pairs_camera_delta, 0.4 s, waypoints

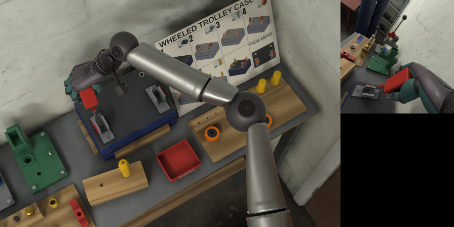R -238 -51 1453, -6 41 91, -97 20 -16, 37, tips 12 20 126, 26 70 125, 5 74 124, -12 84 122, -28 85 110. Base. Camera 2330, -1 -42 -91

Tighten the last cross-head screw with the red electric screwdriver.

position x=+0 y=-2 z=-1 rotation rx=+0.5 ry=-2.8 rz=-5.7 grip=-15 thumb thumb_x=+7 thumb_y=+25 thumb_z=-5 index index_x=-2 index_y=-11 index_z=-3 middle middle_x=-1 middle_y=-14 middle_z=-4 ring ring_x=+0 ring_y=+0 ring_z=+0 little little_x=+0 little_y=+0 little_z=+0 | base forward=+0 left=+0 turn_left=+0.0
